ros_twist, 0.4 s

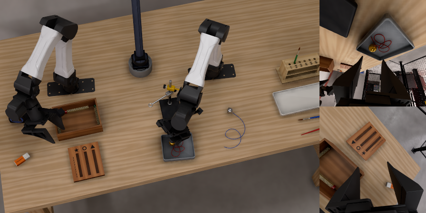R 337 -344 125, 46 27 -85, 84 -45 31, 75. L 376 92 62, 25 -46 -85, 89 46 1, 52. Camera 1253 -71 1922, -48 6 -88, 12 99 0

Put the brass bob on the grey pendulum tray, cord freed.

right_twist: {linear: {x: 0.000, y: 0.000, z: 0.000}, angular: {x: 0.00, y: 0.00, z: 0.00}}
right_gripper: {position: 0.075}
left_twist: {linear: {x: -0.020, y: 0.053, z: 0.159}, angular: {x: 0.00, y: -0.02, z: 0.00}}
left_gripper: {position: 0.058}
